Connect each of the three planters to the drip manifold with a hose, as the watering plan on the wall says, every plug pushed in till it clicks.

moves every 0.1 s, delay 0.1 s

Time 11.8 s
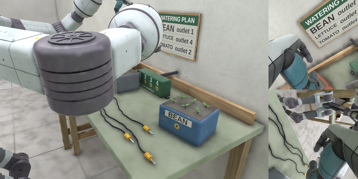C523 R478559461482560578415530457016t524533633i526584635m508554593e477524327 L485523576500600500414499449016t524468633i526416635m508446593e379543581

R506527492484488482500e512480523
R509524490485488482500e510481520
R513519489485488482500e509480520
R515515488485489483500e508478520
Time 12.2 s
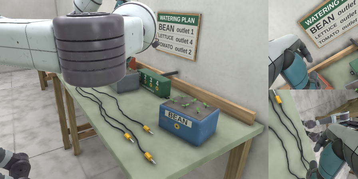C523 R481572457487579560435539435016t524533633i526584635m508554593e482516336 L485523576500600500414499449016t524468633i526416635m508446593e379543581

R517511488486490483500e506477517
R518508487486491483500e505479517 Le499499501
R519504488487492484500e506481517
R519501488487492485500e503480514
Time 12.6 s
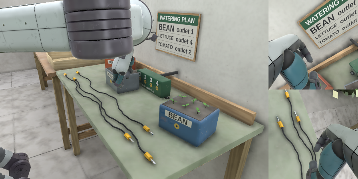C523 R489578450501591542457538418016t524533633i526584635m508554593e484507343 L485523576500600500414500449016t524468633i526416635m508446593e379543581

R519498488488493486500e502479514
R518496488488494487500e502482514
R518494490489494487500e501481512
R516494490490495488500e500482510
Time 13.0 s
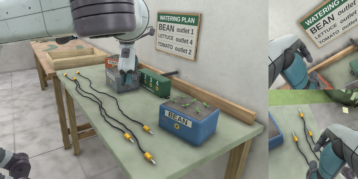C523 R499578444516595526474530408016t524533633i526584635m508554593e485499348 L485523576500600500414500449016t524468633i526416635m508446593e379543581

R515493491491496489500e500485510
R515491492492496490500e500487510
R513492493493496492500e499487508
R511492494494497492500e499489507
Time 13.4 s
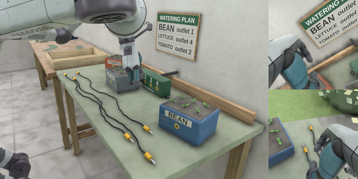C523 R507574439531594515485520403016t524533633i526584635m508554593e485492352 L485522576500600500414500449016t524468633i526416635m508446593e379543581

R509492494494498493500e499490506
R508493495495498494500
R506495496496499495500
R505495497497499496500
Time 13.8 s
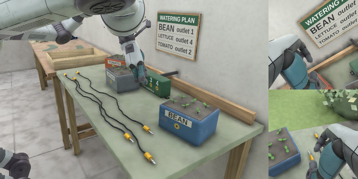C523 R511571437539592509491513401016t524533633i526584635m508554593e485488354 L485523576500600500414500449016t524468633i526416635m508446593e379543581

R504497498498499498500
hold
hold
R500501500499501499500 L500501500500501500500
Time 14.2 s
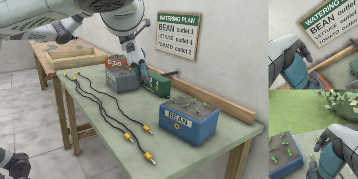C523 R513569436542590507493511401016t524533633i526584635m508554593e484487355 L485523576500600500414500449016t524468633i526416635m508446593e379543581

R499504500499504500500 L500504497500504500500
R498508500499507500500 L499508494500508500500
R497514499499511500500e504502513 L498513490500513500500
R497518498498515501500e506506516 L498516487500516499500
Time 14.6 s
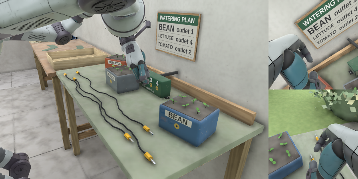C523 R513571435543590503487510401016t524533633i526584635m508554593e485488357 L485524575500600500411500455016t524468633i526416635m508446593e378545581

R496520497498517501500e507511516 L498519486500518499500
R496522497498518501500e507514515 L499519486500520500500
R496523497498518501500e506513514 L499520485499520500500
R497523497498518501500 L498519485499520499500
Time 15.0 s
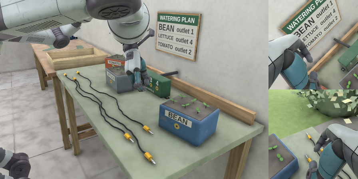C523 R511580434542590490463507407016t524533633i526584635m508554593e488492364 L484532569500600501402500480016t524468633i526416635m508446593e374551582

R497523497498518502500 L498519485499520499500
R496523497498518502500 L498519485499519500500
R496525496498518501500 L498520484500519500500
R496526496499518501500 L498520483500520500500
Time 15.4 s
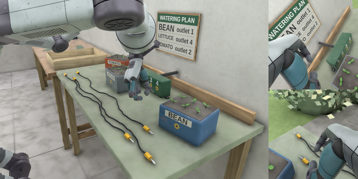C523 R509590432536590477439503421016t524533633i526584635m508554593e490498369 L483540562501600500400501509016t524468633i526416635m508446593e371558581

R496524496499517502500 L498521483499520500500
R497522496499515502500 L498522483499519500500
R498518497499512501500 L498523483499519500500
R498512498500508501500e501506503 L498522482499520500500
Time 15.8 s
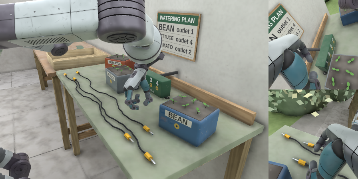C523 R507600430527590466421500438016t524533633i526584635m508554593e492506371 L482549555502600500408502538016t524468633i526416635m508446593e370564579

R499505499500504500500 L497523482499520500500
R500501499 L497523481499519500500
L497525481499519500500
L498525482499519500500
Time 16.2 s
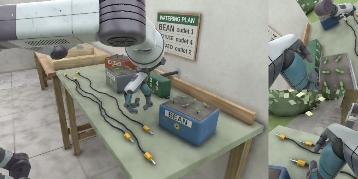C523 R506604429524590464417500445016t524533633i526584635m508554593e492507372 L481560546502600498423503564016t524468633i526416635m508446593e371569576

L499531483500518500500
L499539485500515500500
L499544491500509500500
L499546497499504501500
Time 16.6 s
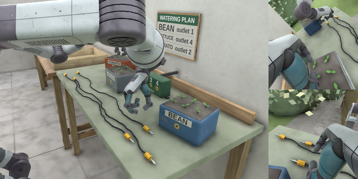C523 R506604429524590464417500445016t524533633i526584635m508554593e492507371 L480573539503600498442503582016t524468633i526416635m508446593e372575572

L499540500
L500531500500500500500
L500522500
L500516499
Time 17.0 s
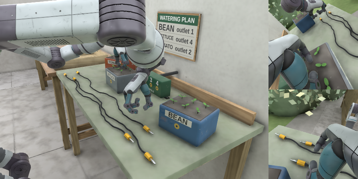C523 R506604429524590464417500445016t524533633i526584635m508554593e492507371 L480590538502600497445504584016t524468633i526416635m508446593e368582569

L500509500
hold
hold
Lt500500501
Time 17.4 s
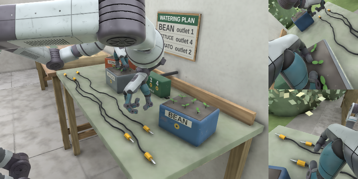C523 R506603429524590464417500445016t524533633i526584635m508554593e492507371 L480594538502600497445504584016t524467633i526417635m508446593e366584569

L499503500
L497506499
L493510497i500499501
L487510495
L483510494t502502502i499498502
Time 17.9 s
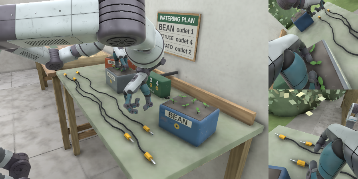C523 R506603429524590464417500445016t524533633i526584635m508554593e492507372 L478594537502600497445504583014t522466632i526417634m508446593e365585569

L479510492t503503502
L477510491t504504503
L477510491
L477510492t505505504i499499503
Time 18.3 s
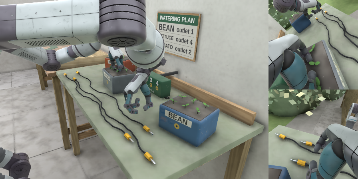C523 R506604429524590464417500445016t524533633i526584635m508554593e492507371 L471594534502600497445504583014t521465632i526416634m508446593e360587570

L478510492t505505504
L478510492t506506504i499499503
L477510491t507506504
L476510491i499498504
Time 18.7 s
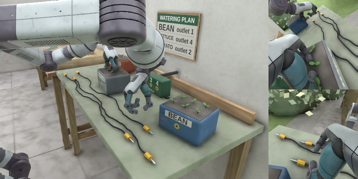C523 R507604429524590464417500445016t524533633i526584635m508554593e492507371 L464594532502600497445504583015t522466632i526416634m508446593e353588571

L477511491t507506503i499498503
L477511492t507506503
L477511492
L477511491
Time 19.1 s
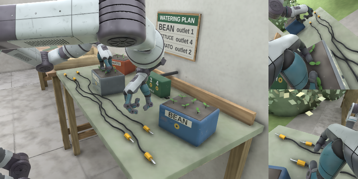C523 R506604429524590464417500445016t524533633i526584635m508554593e492507371 L456594528502600497445504583016t524467633i526416635m508446593e347590572

L478511491
L480511492i499497503
L486511495
hold
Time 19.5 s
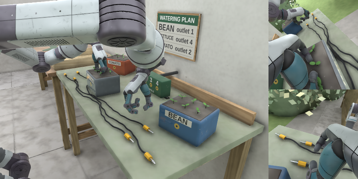C523 R506604429524590464417500445016t524533633i526584635m508554593e492507371 L449594526502600497445504583017t525468633i525416635m508446593e341591573

hold
Lt504504504
R501501500 L497510499
R502508498500498500500 L499503500
